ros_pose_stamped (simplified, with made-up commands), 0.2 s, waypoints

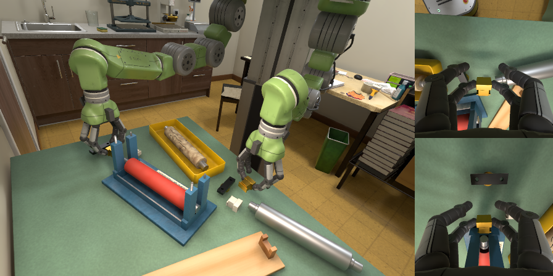R 662 -211 922, 0 5 -100, -100 -1 0, 40, tips 18 -28 147, 18 28 146, -18 20 146, -18 -20 146. L 493 199 929, 3 -2 -100, 28 96 -1, 52, tips 19 34 147, 18 -34 146, -18 -20 144, -18 21 145. Base. Camera 955 312 1336, -72 -43 -54, -57 81 11
right_pose: {position: {x: 0.6618, y: -0.2114, z: 0.9222}, orientation: {x: -0.709, y: 0.705, z: 0.016, w: 0.017}}
right_gripper: {position: 0.0396}
right_thumb: {thumb_x: 0.0184, thumb_y: -0.0278, thumb_z: 0.1465}
right_index: {index_x: 0.0184, index_y: 0.0278, index_z: 0.1464}
right_middle: {middle_x: -0.0184, middle_y: 0.0202, middle_z: 0.1457}
right_ring: {ring_x: -0.0184, ring_y: -0.0203, ring_z: 0.1458}
left_pose: {position: {x: 0.4931, y: 0.1986, z: 0.9288}, orientation: {x: 0.143, y: 0.990, z: -0.006, w: 0.018}}
left_gripper: {position: 0.0517}
left_thumb: {thumb_x: 0.0187, thumb_y: 0.0336, thumb_z: 0.1466}
left_index: {index_x: 0.0184, index_y: -0.0341, index_z: 0.1463}
left_middle: {middle_x: -0.0184, middle_y: -0.0198, middle_z: 0.1445}
left_ring: {ring_x: -0.0184, ring_y: 0.0207, ring_z: 0.1450}
base: {forward: 0.0000, left: 0.0000, turn_left: 0.000}

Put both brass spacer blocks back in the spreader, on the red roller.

right_pose: {position: {x: 0.6628, y: -0.2106, z: 0.9592}, orientation: {x: -0.709, y: 0.705, z: 0.017, w: 0.017}}
right_gripper: {position: 0.0400}
right_thumb: {thumb_x: 0.0185, thumb_y: -0.0279, thumb_z: 0.1464}
right_index: {index_x: 0.0184, index_y: 0.0280, index_z: 0.1463}
right_middle: {middle_x: -0.0184, middle_y: 0.0006, middle_z: 0.1384}
right_ring: {ring_x: -0.0184, ring_y: -0.0008, ring_z: 0.1385}
left_pose: {position: {x: 0.5361, y: 0.1899, z: 0.9760}, orientation: {x: 0.300, y: 0.954, z: -0.012, w: 0.020}}
left_gripper: {position: 0.0520}
left_thumb: {thumb_x: 0.0187, thumb_y: 0.0344, thumb_z: 0.1464}
left_index: {index_x: 0.0184, index_y: -0.0340, index_z: 0.1464}
left_middle: {middle_x: -0.0184, middle_y: -0.0002, middle_z: 0.1365}
left_ring: {ring_x: -0.0184, ring_y: 0.0010, ring_z: 0.1372}
base: {forward: 0.0000, left: 0.0001, turn_left: 0.000}
